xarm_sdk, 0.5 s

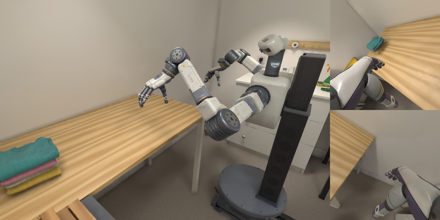R 420 -71 931, 2 10 -99, 98 -18 0, 96, tips 15 -12 123, 21 106 124, 4 106 125, -13 107 121, -28 103 103. L 403 585 996, 2 4 -100, -58 -82 -4, 96, tips 15 12 123, 21 -106 124, 4 -107 125, -12 -107 122, -28 -105 102. Base. Camera -109 1161 1315, 56 -72 -42, -79 -62 1
right.set_servo_cartesian([420.0, -70.8, 931.3, 179.7, -5.8, 79.5])
right.set_gripper_position(850)
right.move_thumb(14.8, -12.5, 122.8)
right.move_index(21.1, 105.8, 124.1)
right.move_middle(4.2, 106.5, 125.2)
right.move_ring(-12.8, 107.1, 121.2)
right.move_little(-27.9, 103.1, 102.9)
left.set_servo_cartesian([403.4, 584.8, 996.3, -177.5, 0.1, -35.2])
left.set_gripper_position(850)
left.move_thumb(15.1, 11.8, 122.8)
left.move_index(20.9, -105.6, 123.9)
left.move_middle(4.2, -106.5, 125.4)
left.move_ring(-12.3, -106.9, 121.8)
left.move_little(-28.2, -104.5, 102.1)
base.move(0.0, 0.0, 0.0)

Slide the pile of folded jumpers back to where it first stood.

right.set_servo_cartesian([420.0, -70.8, 930.9, 179.7, -5.8, 79.5])
right.move_thumb(15.0, -12.0, 122.4)
right.move_index(21.1, 106.6, 123.7)
right.move_middle(4.2, 106.7, 125.2)
right.move_ring(-12.7, 107.3, 121.2)
right.move_little(-27.8, 104.1, 102.6)
left.set_servo_cartesian([368.6, 547.7, 1012.5, -177.4, -0.1, -34.6])
left.move_thumb(15.5, 12.3, 122.7)
left.move_index(21.2, -106.3, 123.8)
left.move_middle(4.1, -106.9, 125.3)
left.move_ring(-12.3, -107.1, 121.8)
left.move_little(-28.4, -105.4, 101.4)
base.move(0.0, -0.1, 0.0)
